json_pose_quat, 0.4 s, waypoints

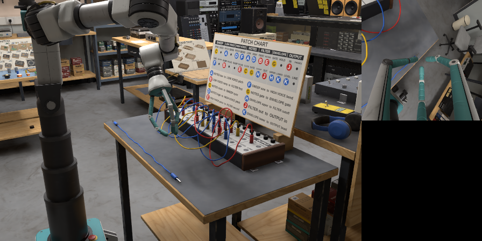R 369 -370 160, 3 -59 -81, -87 -41 26, 25, tips 0 -19 200, 16 9 199, -16 9 199. Base. Camera -19 -1448 607, 34 88 -34, 93 -37 -2
{"arm": {"position": [0.369, -0.370, 0.160], "rotation": [0.259, 0.823, -0.476, 0.169], "gripper": 0.025, "thumb": [0.000, -0.019, 0.200], "index": [0.016, 0.009, 0.199], "middle": [-0.016, 0.009, 0.199]}, "base": [0.000, 0.000, 0.000]}

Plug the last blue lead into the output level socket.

{"arm": {"position": [0.358, -0.387, 0.050], "rotation": [0.305, 0.826, -0.430, 0.197]}}
